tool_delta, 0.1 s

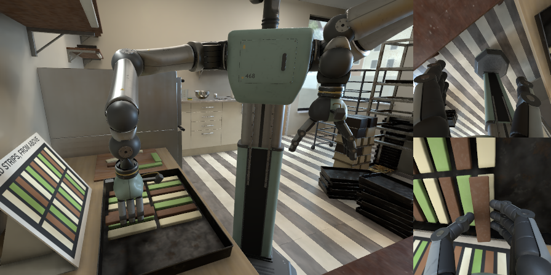R -222 403 571, -7 98 18, 39 19 -90, 28, tips 0 -24 144, 23 23 146, 0 22 146, -23 22 146. L 329 196 587, 0 100 0, -96 0 27, 126, tips 0 76 145, 23 -74 147, 0 -74 147, -23 -74 147. Base. Camera 472, 0 27 96, 100 -2 0

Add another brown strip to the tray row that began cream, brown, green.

R502543505502500500486t500503499i500498500m500498500r500499500 L500499501500500500500 B500500500
